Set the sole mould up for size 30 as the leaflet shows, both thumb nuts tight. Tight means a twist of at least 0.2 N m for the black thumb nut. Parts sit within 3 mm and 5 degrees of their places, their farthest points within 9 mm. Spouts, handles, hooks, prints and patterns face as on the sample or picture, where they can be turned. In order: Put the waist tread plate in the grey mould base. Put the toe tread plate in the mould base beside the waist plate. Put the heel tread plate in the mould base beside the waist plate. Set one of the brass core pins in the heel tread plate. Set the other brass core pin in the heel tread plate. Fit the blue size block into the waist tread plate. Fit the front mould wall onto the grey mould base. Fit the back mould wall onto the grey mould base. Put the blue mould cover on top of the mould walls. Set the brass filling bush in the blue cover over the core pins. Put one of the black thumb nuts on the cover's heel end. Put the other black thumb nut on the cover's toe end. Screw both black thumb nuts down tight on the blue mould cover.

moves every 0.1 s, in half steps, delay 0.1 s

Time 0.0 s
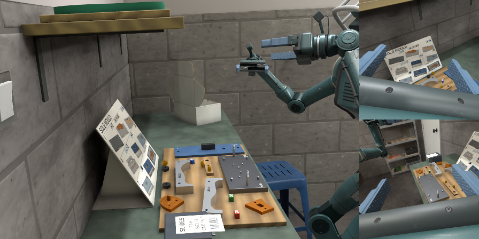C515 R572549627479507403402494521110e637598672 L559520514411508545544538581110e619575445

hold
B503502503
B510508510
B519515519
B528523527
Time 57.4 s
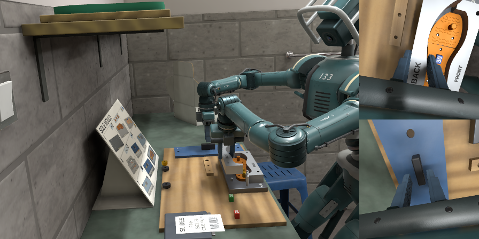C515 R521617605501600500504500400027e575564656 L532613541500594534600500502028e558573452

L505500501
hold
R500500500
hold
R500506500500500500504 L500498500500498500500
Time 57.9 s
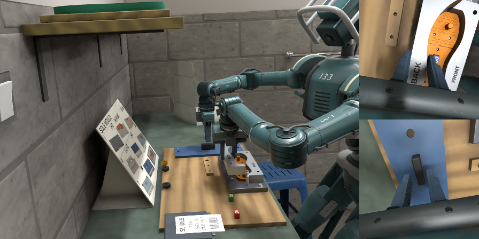C515 R521617605501600500504500400027e575564656 L533614541500594534600499502028e558573452

R500516500 L500500500
R500524500 L501506502
R502528499 L501512502
R502530499 L502514499
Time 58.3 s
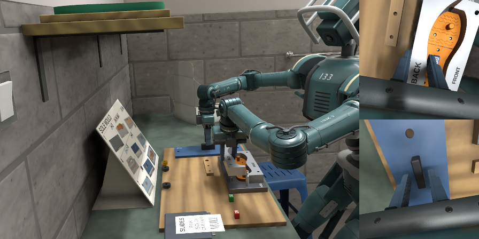C515 R521621605501600500504500400031e575565656 L533615541500594534600499503028e558574452

R500528500 L502514499
R500518500 L503514501
R500506500 L503514501
L502514499502498499500
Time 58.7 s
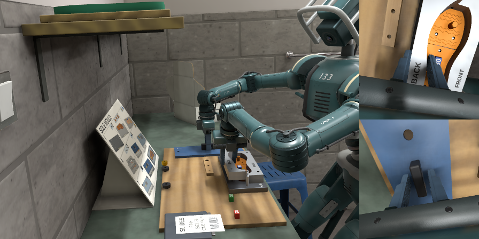C515 R521626605501600500504500400031e575567656 L533619541500594534600499503028e559576452

L499514498
L500516500500500500500
L500516500
L500512500
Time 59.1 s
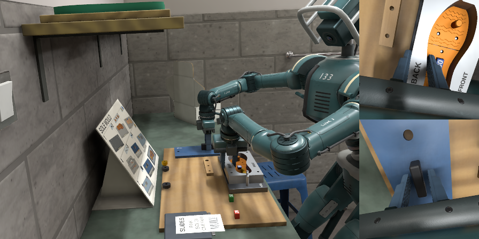C515 R521626604501600500504500400031e575567656 L533623541499594534600499504028e560577452

hold
hold
R498502501500500500477 L500506500500500500510
L500502500
R500500500 L500498500
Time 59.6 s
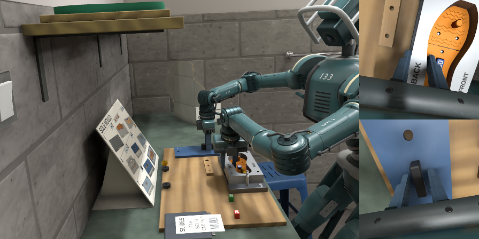C515 R521626605501600500504500400025e575567656 L533623541499594534600500504037e560578452

L500494500
L500486500
R500496500 L498476497500496500500
R500482500 L485468479496480498500
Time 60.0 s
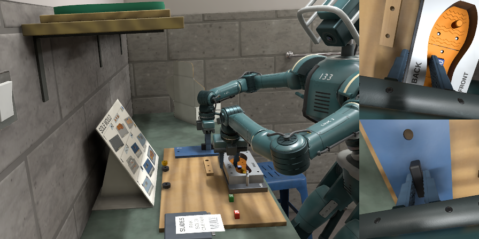C515 R521626605501600500504500400015e575567656 L533621541499594534600500504038e560577452

R501460497500502500500 L471464459494462494500
R502424487500508500500 L463466445494450494500
R509394472501518502500 L458472441492444495500
R520398447501538502500e477464485 L457476439492442495500
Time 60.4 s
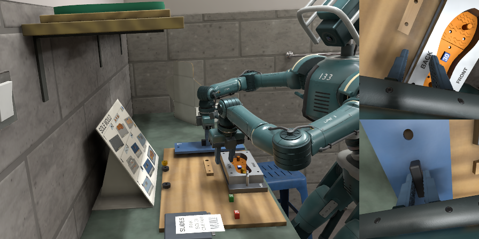C515 R521619604502600500501500400015e575565656 L528614534494595530596497529038e560573448

R529418423498556501500e469472474 L457478439495442496500
R532442409500564500500e459478462 L457480439497442499500
R535460403500568500500 L457482439498442501500
R537476402500570500500 L457484439498442501500
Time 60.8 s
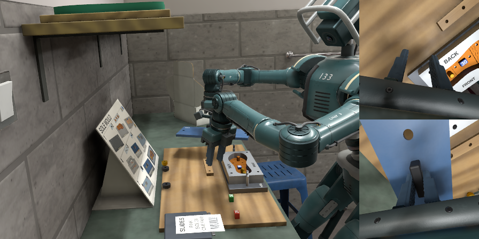C515 R528601586501600501456501410015e565558647 L517609518484597520569497572038e563568442

R537484402498570501500 L457486439498442501500
R539494400498570501500 L458488441502442503500
R539502400500572500500 L457488439503442505500
R535508405500568500500 L459492443504446507500e510490485
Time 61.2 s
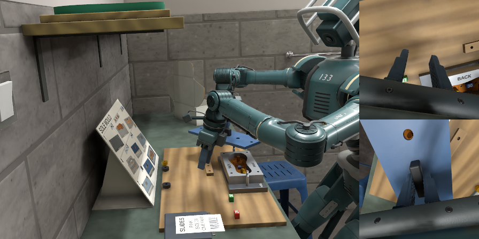C515 R537600564501600501415501447015e556558632 L507606505475596511531497595038e565567438

R533512413498562501500 L461496446504448507500
R527516428497552499500 L469500456506456506500
R521518446499540498500 L475504466505468504500
R512516465500526500500 L484508477502480503500
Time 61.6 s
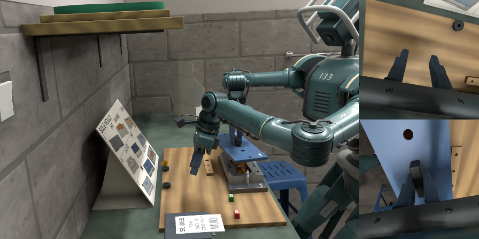C515 R543603548501600501401501486015e551559621 L500605495469595505498494600038e566566436

R508512482500512500500 L493510488502488503500
R503504494500504500500 L498506497
hold
hold
